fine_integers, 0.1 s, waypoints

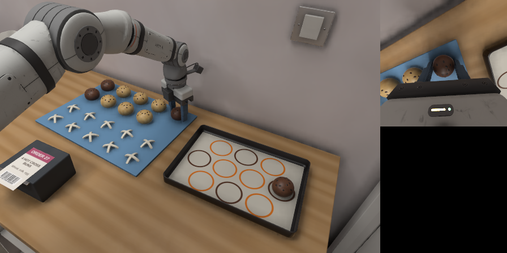R 804 23 24, 8 -3 -100, -34 -94 0, 53. Base. Camera 182 -363 558, 68 37 -63, 50 -86 4
80370,2279,2416,30735,-5418,1276,5308,0,0,0

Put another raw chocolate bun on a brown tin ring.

80224,2146,4373,30711,-5469,1270,5008,34,2,-3
